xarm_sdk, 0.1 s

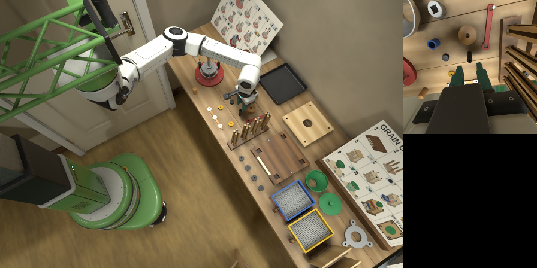R 814 -113 111, -1 0 -100, -1 -100 0, 30. Base. Camera 398 -536 1203, 15 34 -93, 86 -50 -4
arm.set_servo_cartesian([814.4, -113.5, 111.3, -179.9, 0.3, -0.5])
arm.set_gripper_position(272)
base.move(0.0, 0.0, 0.0)

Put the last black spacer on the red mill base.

arm.set_servo_cartesian([813.7, -112.9, 82.9, -180.0, 0.1, -0.6])
base.move(0.0, 0.1, 0.0)
